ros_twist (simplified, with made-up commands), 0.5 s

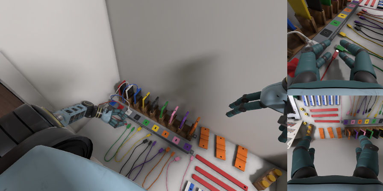R 453 -109 427, 0 0 -100, 0 100 0, 112, tips 19 -66 131, 19 66 131, -19 66 131, -19 -66 131. L 374 371 44, 46 -75 -48, -85 -52 -1, 21, tips 19 19 131, 19 -18 131, -19 -18 131, -19 18 131. Base. Camera 115 45 772, 52 36 -78, 57 -82 0

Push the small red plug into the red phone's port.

right_twist: {linear: {x: 0.000, y: 0.000, z: 0.000}, angular: {x: 0.00, y: 0.00, z: 0.00}}
right_gripper: {position: 0.112}
right_thumb: {thumb_x: 0.000, thumb_y: 0.000, thumb_z: 0.000}
right_index: {index_x: 0.000, index_y: 0.000, index_z: 0.000}
right_middle: {middle_x: 0.000, middle_y: 0.000, middle_z: 0.000}
right_ring: {ring_x: 0.000, ring_y: 0.000, ring_z: 0.000}
left_twist: {linear: {x: 0.003, y: -0.006, z: -0.030}, angular: {x: 0.01, y: -0.04, z: -0.06}}
left_gripper: {position: 0.021}
left_thumb: {thumb_x: 0.000, thumb_y: 0.000, thumb_z: 0.000}
left_index: {index_x: 0.000, index_y: 0.000, index_z: 0.000}
left_middle: {middle_x: 0.000, middle_y: 0.000, middle_z: 0.000}
left_ring: {ring_x: 0.000, ring_y: 0.000, ring_z: 0.000}
cmd_vel: {linear: {x: 0.000, y: 0.000}, angular: {z: 0.000}}
